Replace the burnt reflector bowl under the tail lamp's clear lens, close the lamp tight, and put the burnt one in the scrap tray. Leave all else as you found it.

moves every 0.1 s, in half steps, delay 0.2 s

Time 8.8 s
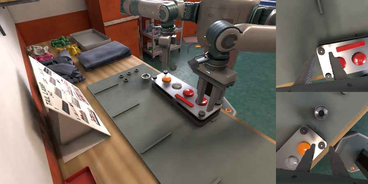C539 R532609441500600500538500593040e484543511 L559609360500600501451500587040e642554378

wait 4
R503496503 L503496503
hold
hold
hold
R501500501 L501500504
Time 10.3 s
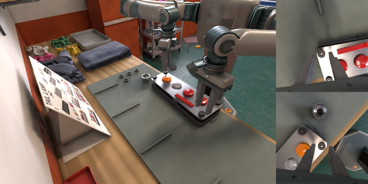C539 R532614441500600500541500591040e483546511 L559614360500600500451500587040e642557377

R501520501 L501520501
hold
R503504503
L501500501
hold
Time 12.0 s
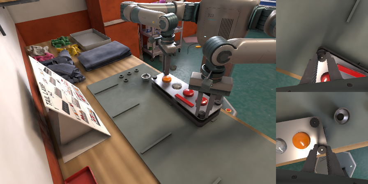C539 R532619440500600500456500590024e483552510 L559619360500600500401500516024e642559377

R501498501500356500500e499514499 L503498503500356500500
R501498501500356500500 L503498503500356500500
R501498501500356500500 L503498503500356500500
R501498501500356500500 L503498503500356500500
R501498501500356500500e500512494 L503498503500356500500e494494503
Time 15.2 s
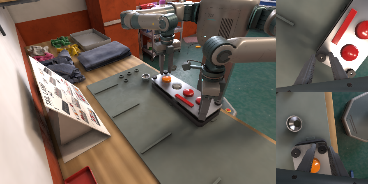C539 R532619440500600500597500524036e482562508 L559619360500600500535500594036e643557377

R501500501500640500500 L501498501500640500500
R501498501499644501500 L501498501500642500500
R501498501499644501500 L501498501499644501500
R501498501500644500500e501490499 L501498501499644501500
R501498501500644500500 L501498501500644500500
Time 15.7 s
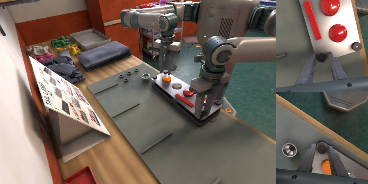C539 R532619440500600500575500434036e482560509 L559619360500600500597500524036e642558377

R501498501500644500500 L501498501500644500500
R501498501500644500500 L501498501500644500500
R503498503500644500500e501490499 L501498501500644500500
R501498501500644500500 L501498501500644500500
R501498501500644500500 L501498501500644500500
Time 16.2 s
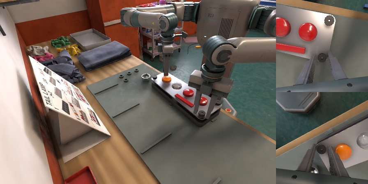C539 R532619440500600500478500402036e482557509 L559619360500600500568500426036e643558377

R500498503500644500500 L501498501500644500500
R500498503500644500500e500488503 L501498501500644500500
R501498501500644500500 L501498501500644500500
R501498501500644500500 L503498503500644500500
R503498500500644500500 L503498503500644500500
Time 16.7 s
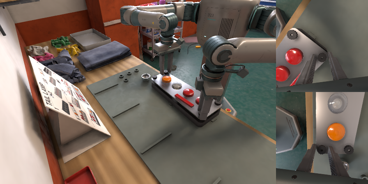C539 R532619440500600500404500472036e482555509 L559619360500600500468500405036e643559377

R501498501500644500500e503488497 L501498501500644500500
R501498501500644500500 L501498501500644500500
R501498501500644500500 L501498501500644500500
R501498501499644499500 L501498501500644500500
R501498501500644500500e501486501 L501498501500644500500
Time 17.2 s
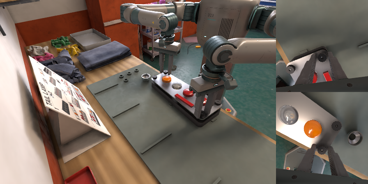C539 R532619440500600500429500570036e483552509 L559619360500600500402500482036e643560377

R500498503500638500500 L500498503499638501500
R501498501500628500500 L500498503499628501500
R501498501499598501500 L501498501500598500500
R503498503499566501500 L501498501499566499500
R501498501500534500500 L501498501499534499500
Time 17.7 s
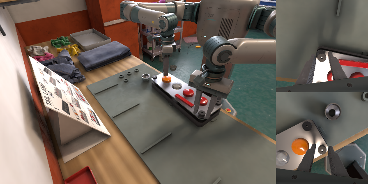C539 R532619440500600500522500598036e483549510 L559619360500600500433500574036e643560377

R501498501
R501498501500504500500 L501496501500504500500
hold
hold
hold
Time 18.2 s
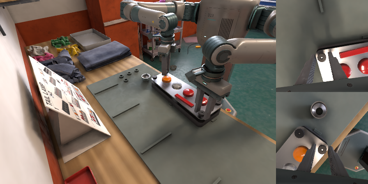C539 R532619440500600500542500591036e483549510 L559619360500600500450500587036e642560377

R501498501500482500464 L501498501500482500464
R501498501500460500500 L501498501500460500500e494494503
R501498501500424500500e499508499 L501498504500424500500
R501498501500392500500 L501498504500392500500
R501498501500370500500 L501498504500370500500
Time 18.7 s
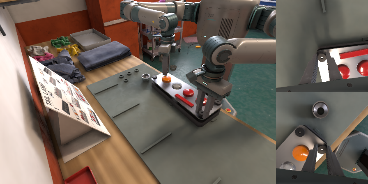C539 R532619440500600500529500596024e483549510 L559619360500600500439500579024e642559377

R501498501500360500500e497514500 L503498503499360501500
R501498501500358500500 L503498503499358501500
R501498501500356500500 L503498503500356500500
R501498501500356500500 L503498503500356500500
R501498501500356500500 L503498503501356501500
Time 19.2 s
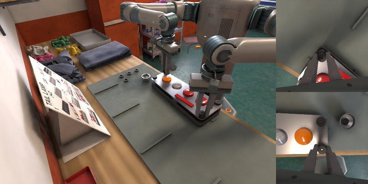C539 R532619440500600500438500579024e483552510 L559619360500600499400500495024e643558377

R501498501500356500500e499514499 L503498503501356501500
R501498501500356500500 L503498503501356501500
R501498501500356500500 L503498503500356500500
R501498501500356500500 L503498503500356500500
R501498501500356500500e502514493 L503498503500356500500
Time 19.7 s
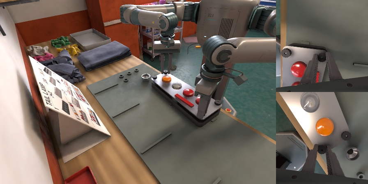C539 R532619440500600500401500484024e482555509 L559619360500600500456500410024e642558377

R501498501500354500500 L503498503500356500500
R501498501500354500500 L503498503500354500500
R501498501500356500500e502508496 L503498503500354500500
R501498501500356500500 L503498503500356500500
R501498501500356500500 L503498503500356500500
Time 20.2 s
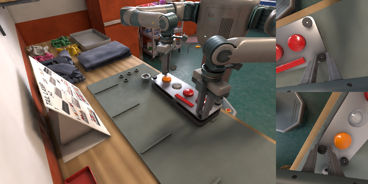C539 R532619440500600500467500406024e482558509 L559619360500600500558500419024e642558377

R501498501500356500500 L501498504500356500500
R501498501500356500500 L501498504500356500500e494494503
R501498501500356500500 L501498504500356500500
R501498501500356500500e502506496 L501498504500356500500
R501498501500356500500 L501498504500356500500
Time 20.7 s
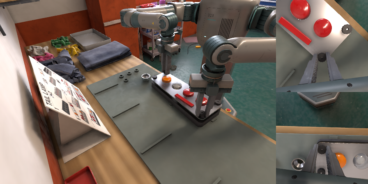C539 R532619440500600500566500425024e482560509 L559619360500600500599500511024e643557377

R501498501500362500500 L501498504500362500500
R501498501500372500500 L501498504500372500500
R501498501499400501500 L501498504500402500500
R501498501499434501500 L501498504500434500500
R501498501499466501500 L501498504500466500500
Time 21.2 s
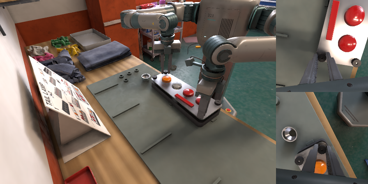C539 R532619440500600500599500516024e482562508 L559619360500600500543500590024e643557377

hold
hold
hold
hold
R501498501500516500514 L501498504501518501514
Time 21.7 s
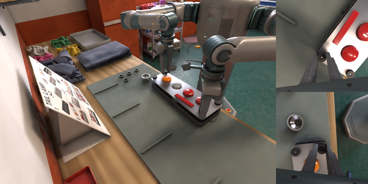C539 R532619440500600500593500537024e482562508 L559619360500600500523500597024e643556377

R501498501500540500512e500492500 L501498504500540500512
R501498501500576500500 L501498501500576500500
R500498500499608501500 L501498501500608500500
R500500500499630501500 L501500501500630500500
R501500501500640500500 L501498501500640500500
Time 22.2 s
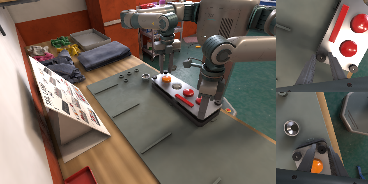C539 R532619440500600500600500500036e482561508 L559619360500600500557500582036e642557377

R501498501500642500500e500494500 L501498501499644501500
R501498501500644500500 L501496501499644501500
R501498501500644500500 L501498501500644500500
R501498501500644500500e501488499 L501498501500644500500
R501498501500644500500 L501498501500644500500
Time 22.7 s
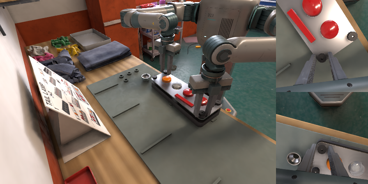C539 R532619440500600500550500414036e482559509 L559619360500600500600500492036e643558377

R500498503500644500500 L501498501500644500500
R503498503500644500500 L501498501500644500500
R501498501500644500500e503486497 L501498501500644500500
R501498501500644500500 L501498501500644500500
R501498501500644500500 L501498501500644500500
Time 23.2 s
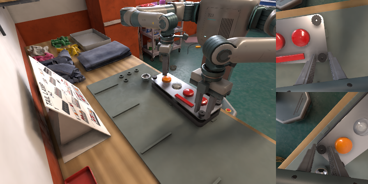C539 R532619440500600500449500414036e482557509 L559619360500600500541500409036e642558377

R501498501500644500500 L501498501500644500500
R501498501500644500500 L501498501500644500500
R501498501500644500500e503488497 L501498501500644500500
R501498501500644500500 L501498501500644500500
R501498501500644500500 L501498501500644500500
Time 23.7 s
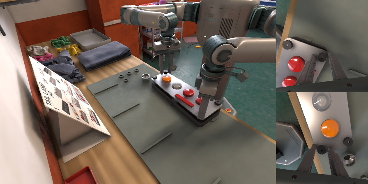C539 R532619440500600500400500503036e482554509 L559619360500600500440500420036e642559377

R501498501500644500500 L501498501500644500500
R501498501500644500500e501484501 L501498501500644500500
R501498501500644500500 L501498501500644500500
R501498501497644500500 L501498501500644500500
R501498501500640500500 L501498501500638500500
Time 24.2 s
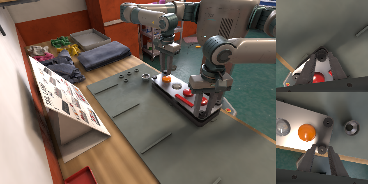C539 R532619440500600500455500589036e483551509 L559619360500600500401500514036e642560377

R501498501500628500500 L501498501499628501500
R501498501500598500500 L501498501499598501500
R501498501500566500500e500490503 L503498503500566500500
R501498501500534500500 L503496503500534500500
hold
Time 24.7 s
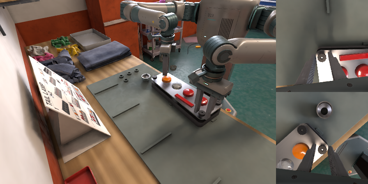C539 R532619440500600500537500593036e483549510 L559619360500600500445500583036e643560377

hold
L501498501
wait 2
R501498501499484501464 L501498501500484500464
R501498501499460501500 L501498501500460500500e494492503
R501498501499424499500 L500498503500424500500
